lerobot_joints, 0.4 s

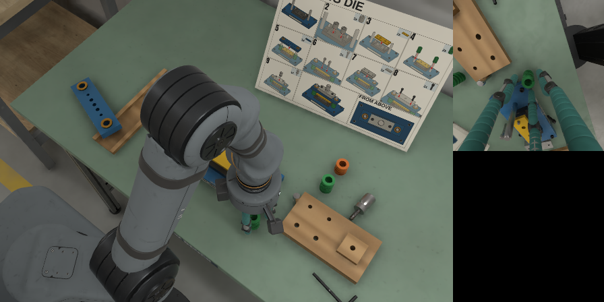R joints 58 -48 24 139 -6 20 -118, 393 -175 52, 0 -1 -100, -97 -25 0, 50. Torso joints 784. Camera 111 -365 970, 36 32 -88, 61 -79 -4
{"j1.pos": 57.7, "j2.pos": -48.3, "j3.pos": 23.9, "j4.pos": 138.7, "j5.pos": -6.0, "j6.pos": 19.8, "j7.pos": -118.0, "grip.pos": 39, "t1.pos": 784.0}

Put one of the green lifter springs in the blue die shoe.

{"j1.pos": 57.8, "j2.pos": -48.5, "j3.pos": 25.2, "j4.pos": 139.1, "j5.pos": -5.6, "j6.pos": 17.7, "j7.pos": -117.4, "grip.pos": 39, "t1.pos": 784.0}
